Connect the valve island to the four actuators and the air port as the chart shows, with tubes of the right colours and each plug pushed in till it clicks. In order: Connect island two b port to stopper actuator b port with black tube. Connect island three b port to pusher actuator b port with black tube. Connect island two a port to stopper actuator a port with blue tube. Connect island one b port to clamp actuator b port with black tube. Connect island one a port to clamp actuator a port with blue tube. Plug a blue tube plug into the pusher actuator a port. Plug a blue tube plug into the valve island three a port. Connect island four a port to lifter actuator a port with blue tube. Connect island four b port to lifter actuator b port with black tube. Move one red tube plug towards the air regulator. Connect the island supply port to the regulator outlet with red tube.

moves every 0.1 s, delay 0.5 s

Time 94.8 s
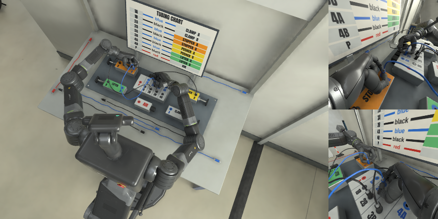C569 R488800411429570505491484598000t521536606i519557608m507545562r490543556l478542550e546797314 L457802434535570438409509459001t521465606i519443607m507455563r490457556l478458550e380764390

hold
hold
R501505499499500500500t499513492i503486492 L500504499500500501500t499487493i502513493
R501500499500500500500t500504498i501495498 L500499498500500500500t499496498i500504498
R500499499t500499500i501500500 L500498498t500501500i501500500
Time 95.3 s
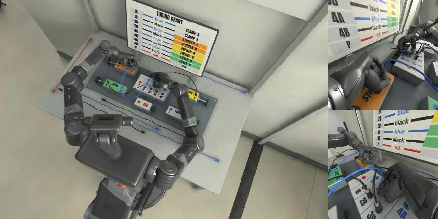C569 R488801411429570506491483598000t521536606i519557607m507545562r490543556l478542550e546798314 L457802434537570439410511459000t522464605i519443607m507455563r490457556l478458550e380765390

R500499498t500499500i500501500 Lt500501500i500499500
R500499498t500498501i500502500 Lt500502501i500498500
Rt500497502i499503500 Lt501503501i500498499
Rt499494501i499507500m500499502r500499502l500499501 L501499498t499507501i499493500m500501502r500501502l500501501
Rt497493500i499508500m500499506r500499504l500499503 Lt497507501i499493500m500501506r500502504l500501503
Rt497496499i499505500r500497504l501498506 Lt496503500i499495501m500502507r500502507l501502506
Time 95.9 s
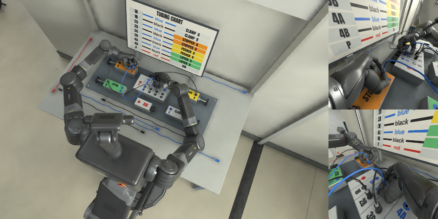C569 R489800411429570506491483598002t521534606i519558608m507545562r490543556l478542550e547798314 L457802434537570439410511459002t522466605i519442607m507455563r490457556l478458550e379765389

Rm500500506r500499505l500499503 L500498499m500501507l501501504
R502496498t499501500m500500506l501497504 L499493501m500500505
R505491498r500500503l500499504 L497486504t499500500m500499504r500500502l500500502
R509481498t499500500m500500503 L495475508r500500502
R513473498r500500502l500500502 L493467512i499500500r500500502
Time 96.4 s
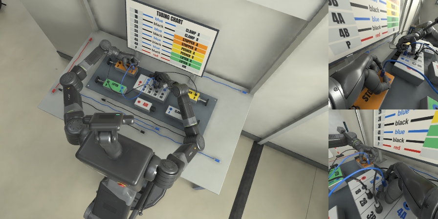C569 R488800411429570506491483598013t519527607i517567608m507544567r490541559l478541554e547798314 L457802434537570439410511459013t519473607i518434607m507457568r490459560l478460554e378765389

R516465497r500500502 L490461513501500501500r500500502l500500502e505478506
R518461495499501499500r500500502 L486461513502499502500
R518463491498503496500 L479466513505496505500l501500501
R515471486497505494500 L474476510507494507500l501501501
R512481481496508491500 L468484509510493509500
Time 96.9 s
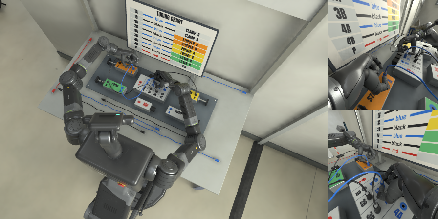C569 R492794411429570506492483598013t518527606i517567608m507543574r490540564l478539559e549795314 L455793438537570439410511459013t518473606i518434608m507456574r490459564l478460557e379761391

R510489477495510489500 L465491507511492511500
R509495475494511488500 L464494507512491512500
R510496475494512487500 L464495507512491512500e472486486
R509497475493512487500 L465495507512491512500
R509497475493512487500 L465495506512491512500
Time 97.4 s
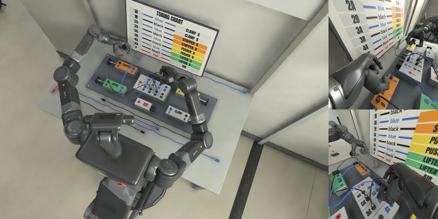C569 R500778406435576508498488599013t517527606i517567608m507543574r490540566l478539559e557786315 L443779445534579449412507453013t518473606i517434608m507456574r490460566l479461560e373751390

R509498474493512487500 L465496506512491512500
R509497474494512487500 L465496507512491512500
R508497475493512487500 L465495507512491512500
R508497475493511487500e503481509 L465495507512491512500
R508497475493511487500e505476509 L466496507512491512500
